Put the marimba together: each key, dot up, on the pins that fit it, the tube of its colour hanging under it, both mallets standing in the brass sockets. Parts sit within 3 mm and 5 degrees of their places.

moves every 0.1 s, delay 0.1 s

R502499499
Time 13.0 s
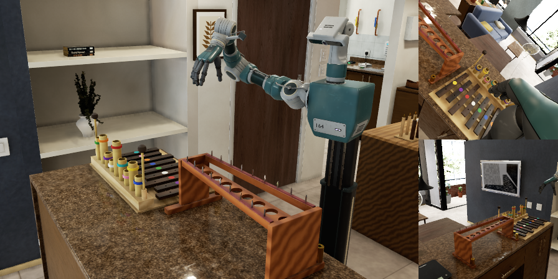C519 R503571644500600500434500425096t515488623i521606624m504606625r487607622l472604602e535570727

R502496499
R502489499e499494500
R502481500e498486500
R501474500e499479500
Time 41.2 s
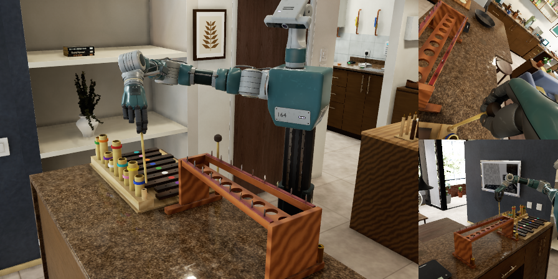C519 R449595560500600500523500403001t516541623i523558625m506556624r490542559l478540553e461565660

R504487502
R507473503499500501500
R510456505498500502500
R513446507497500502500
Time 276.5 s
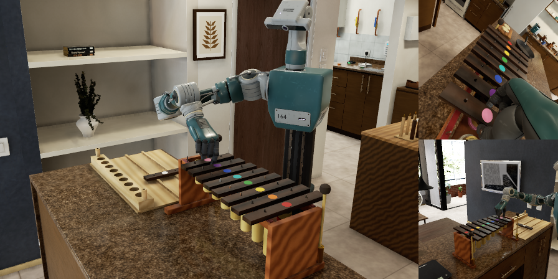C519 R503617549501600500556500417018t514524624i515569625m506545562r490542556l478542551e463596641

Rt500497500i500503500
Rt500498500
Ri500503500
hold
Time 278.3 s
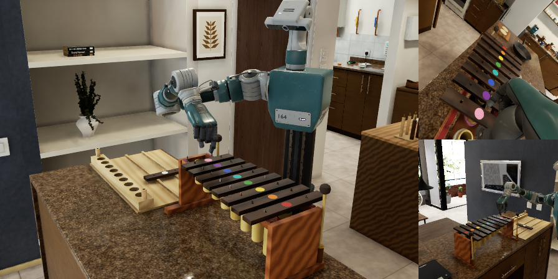C519 R500605554500600500556500417023t515521624i514574625m506544565r490542558l478541553e462592642

R470499555i501499500m500500506
R471501555m500500502r500500504l501498504
R472505552m500500502r500500502
R472511550m500500502r500500502l501499503
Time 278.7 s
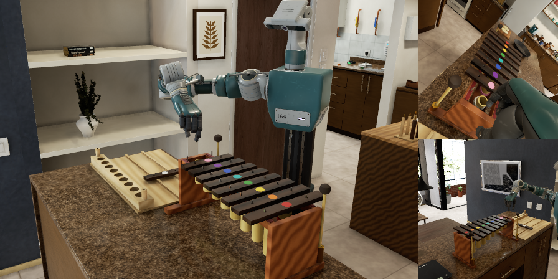C519 R488605577500600500556500417023t515520624i515573625m506543572r490541564l478539557e463582669

R472519549e531449559
R473527547500501501500l500500501e532457547
R474534543
R476539540
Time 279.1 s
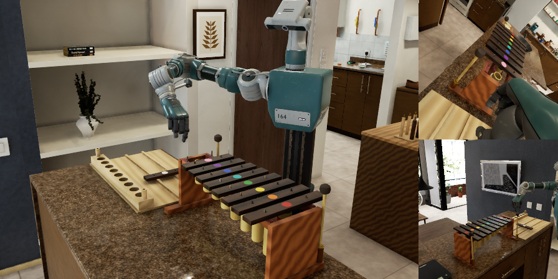C519 R477612594500600500556500417023t515520624i515573625m506543574r490540566l479539559e475563692

R477542538
R477543537
R478543535
R481542532
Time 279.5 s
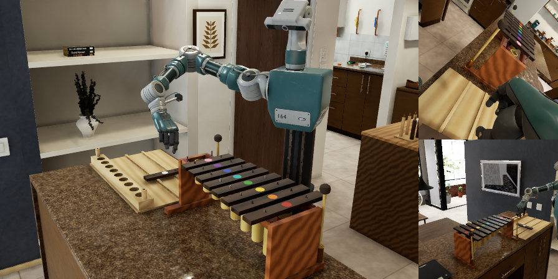C519 R466631612500600500555500417023t515520624i515573625m506543574r490540566l478539559e482557700

R487540523
R492538514
R497531506
R500523501
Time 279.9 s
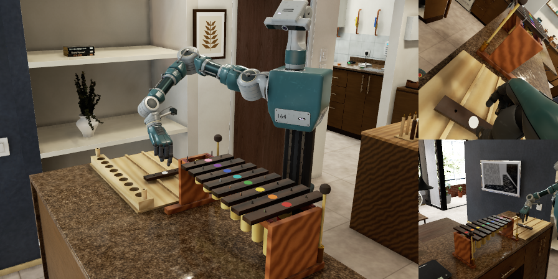C519 R460648621500600500555500417023t515520624i515573625m506543574r490540566l478539559e481558700

R502512500
hold
hold
hold
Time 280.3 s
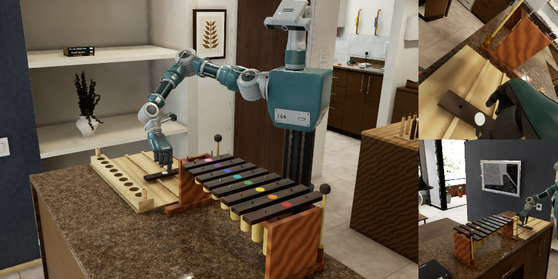C519 R460652621500600500555500417023t515520624i515573625m506543574r490540566l478539559e480560698

hold
hold
hold
R500499499
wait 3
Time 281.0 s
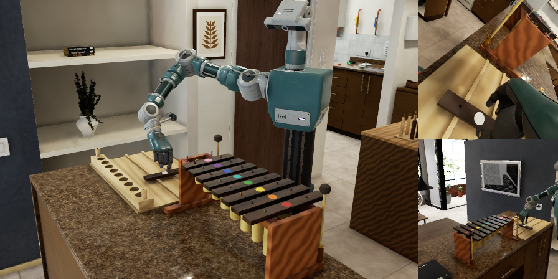C519 R460652621500600500555500417023t515520624i515573625m506543574r490540566l478539559e479561698

R501507501
R501515501
R501518501
R501515500
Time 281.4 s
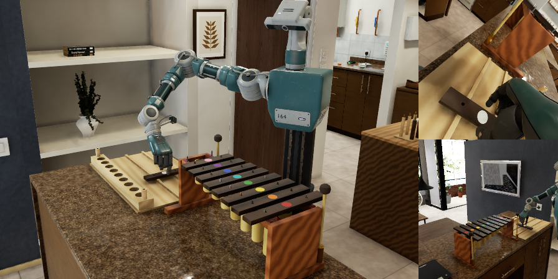C519 R460656621500600500555500417023t515520624i515573625m506543574r490540566l478539559e479562697

R502509500
R502503500500500500500
hold
Rt501503500i500498500
Rt501505500i500496500
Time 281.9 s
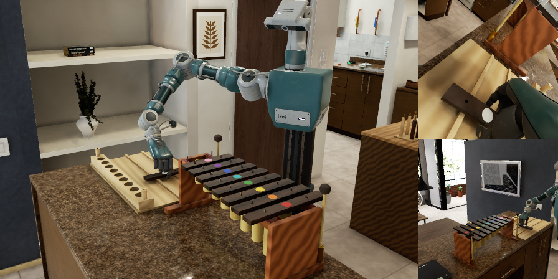C519 R460659621500600500555500417023t515520624i515573625m506543574r490540566l478539559e477563696

R501499500t500505500
Rt500504500i500495500
Rt500504500i500495500
Rt500501500i500499500
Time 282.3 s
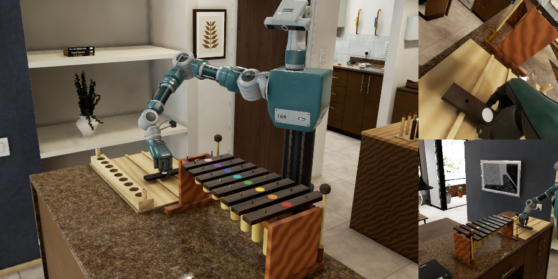C519 R460659621500600500555500417016t515525625i515569626m506543574r490540566l478539559e477563696

Rt500507498i500493498m500500499r500500499l501500499
Rt501513496i502487496m500500497r500500497l501501497
R501498500t501517495i502484495
R502489500m500500497r500500497l501500497
R502479500t501517496i501484496m500500497r500500497l501500498
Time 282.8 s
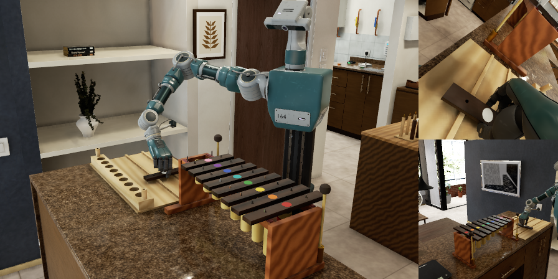C519 R460659621500600500555500417014t515526624i516568625m506543571r490540563l479540557e477563696

R502474500i502484496m500500497l500500498
R502477500m500500497r500500497l500500498
R501486500
Rm500500497r500501497l500501498
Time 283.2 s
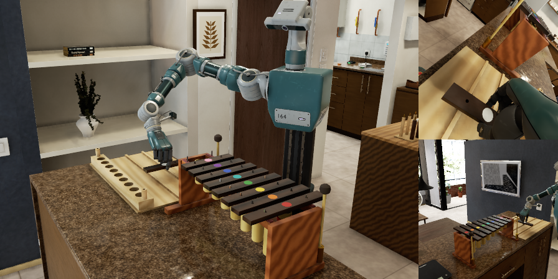C519 R460650621500600500555500417014t515527624i515568625m506543567r490540560l479539554e480560699

hold
Rm500500497r500501498l500501498
R502497499
R504490494m500501498r500501498l500501499
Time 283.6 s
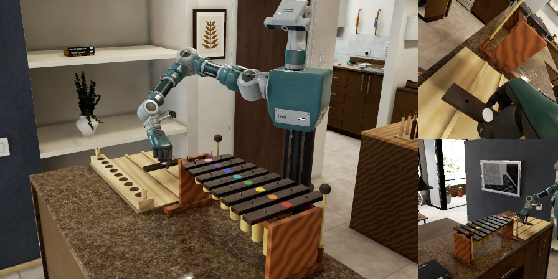C519 R460649621500600500555500417014t515527624i515568625m506543564r490541557l478541552e480560699

R506480488
R510468481
R512458475
R514452471
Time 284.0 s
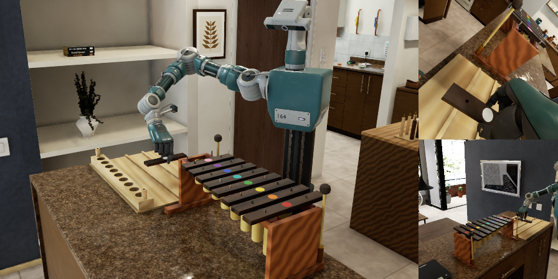C519 R462640615500600500555500417015t515527624i515568625m506544563r490542556l478541551e481559699

R514449469
R514448468499500500500
R515448468
R515448468
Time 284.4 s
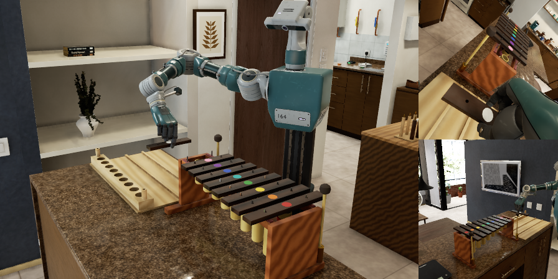C519 R467619603500600499556500417015t515527624i515568625m506544563r490542556l478541551e479559698

R516449467
R521456463
R526465459
R532478454
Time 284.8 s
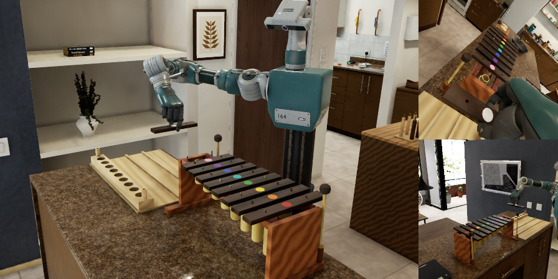C519 R474600589500600499556500417015t515527624i515568625m506544563r490542556l478541551e471568688

R537489452500501499500
R540496451
R539500454e491520443
R533509464
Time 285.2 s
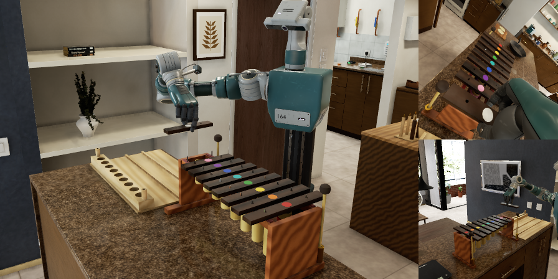C519 R488596569501600500555499416015t515527624i515568625m506544563r490542556l478541551e462584662

R524519475
R513525488
R505526496499500500500
R502524500
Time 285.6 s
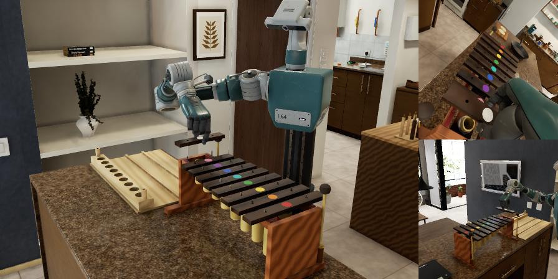C519 R496603559501600500555499416015t515527624i515568625m506544563r490542556l478541551e461589649

R502519500
R502511500
hold
hold
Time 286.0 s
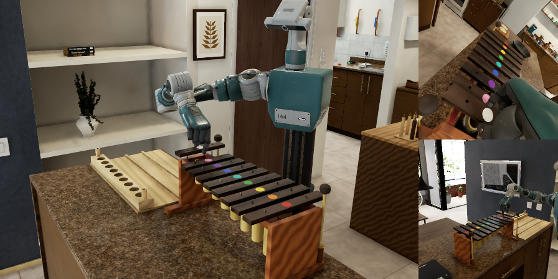C519 R496610559501600499555499417015t515527624i515568625m506544563r490542556l478541551e462591652

hold
hold
hold
R502499501
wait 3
R501501502
R500502503
R501503503499500500500
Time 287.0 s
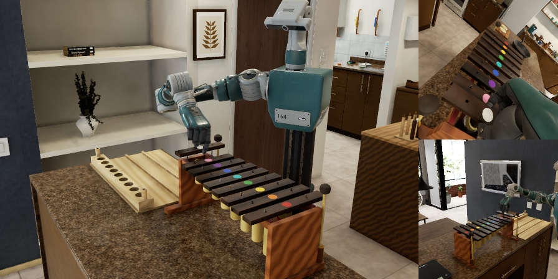C519 R496610560501600499555499416015t515527624i515568625m506544563r490542556l478541551e462591652

R502502502
R502503501
R501504500
R501505500
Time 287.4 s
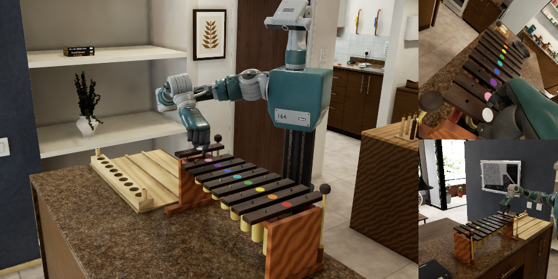C519 R496612560501600498555498416015t515527624i515568625m506544563r490542556l478541551e462591654

R502505500
Rt502516496m500501500r500501500
hold
hold
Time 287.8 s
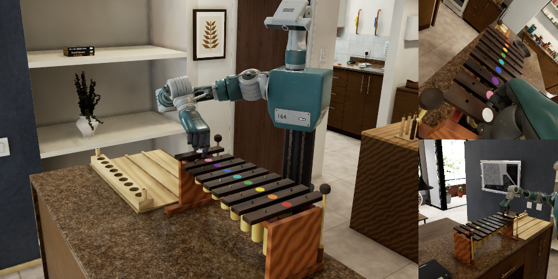C519 R496614560501600498555498416015t515527624i515568625m506544563r490542556l478541551e462592655

R502505501
R501510501t501512497i501488497
R501508501t500504499i500496499
Rt500499500i500501500
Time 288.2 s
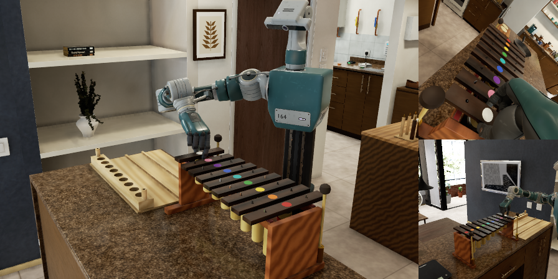C519 R496615560501600498555498417015t515527624i515568625m506545563r490543556l478541551e462592655

Rt500499500
Rt500498500i500501500
Rt500498500i500502500
Rt500498500i500502500
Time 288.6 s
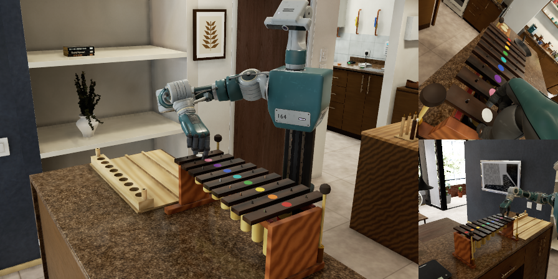C519 R496617560501600498555498416018t515524624i515570625m506545563r490543556l478541551e462592656

hold
hold
R502500500
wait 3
Rt501499500
R502498500i501500500
R502490500
R502480501
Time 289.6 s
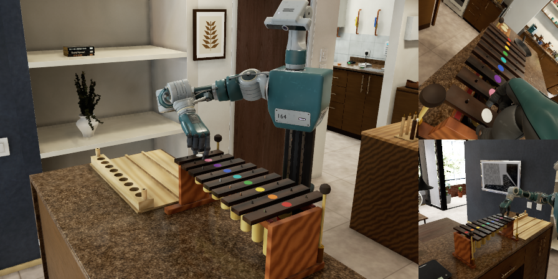C519 R496616560501600498555498417021t515522624i516572625m506545563r490543556l478541551e462592655

R502469501i499500500m500499505r500498504l501498502
R502462501m500499506r500499504l501498505
R502458500m500500506r500497504l500499504
R502457500m500500506r500499505l500499503
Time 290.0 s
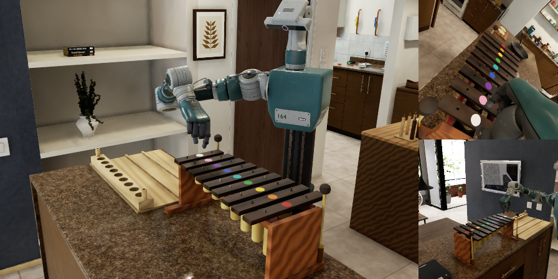C519 R496603560501600498555498416021t516522624i515572625m506544568r490541560l479539554e461590652

R502457501t499499500m500499505r500499505l500500502
R502461501
R502469501l501500502
R502478500m500500501r500500501
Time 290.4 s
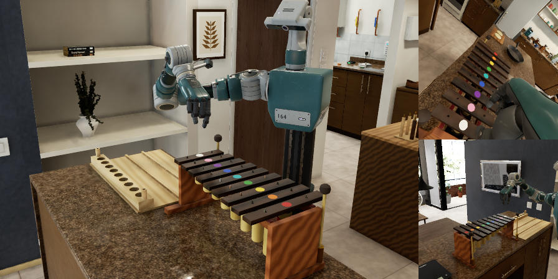C519 R496587560501600498555498416021t515521624i515572625m506543573r490540565l478539557e461586644

R502489501r500500501l500500502
Rl500500502
hold
hold
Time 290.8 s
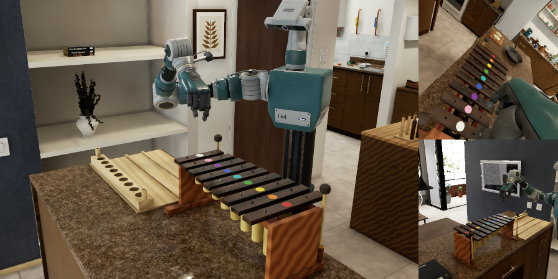C519 R496583560501600498555498416021t515521624i515572625m507543574r490540566l479539559e460584641

R502499500
hold
hold
hold
hold
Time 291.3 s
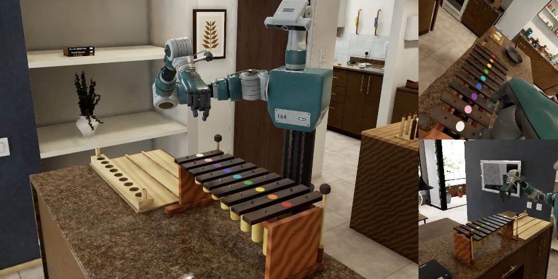C519 R496583560501600498555498416021t515521624i515572625m507543574r490540566l479539560e460584641

hold
hold
hold
hold
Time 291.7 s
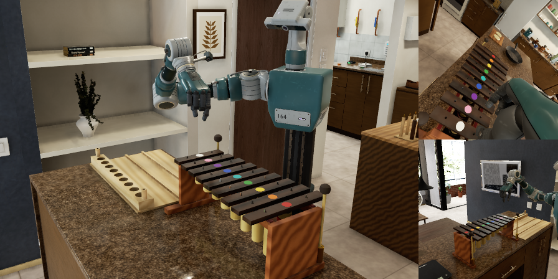C519 R496583560501600498555498416021t515521624i515572625m507543574r490540566l479539560e460584641

hold
hold
hold
hold
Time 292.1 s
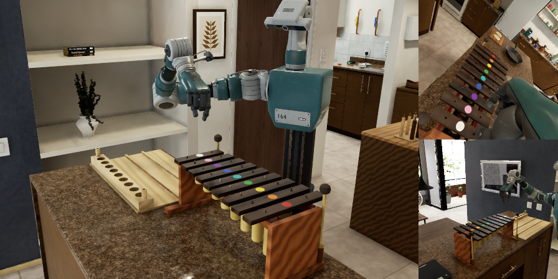C519 R496583560501600498555498416021t515521624i515572625m507543574r490540566l479539560e460584641

done
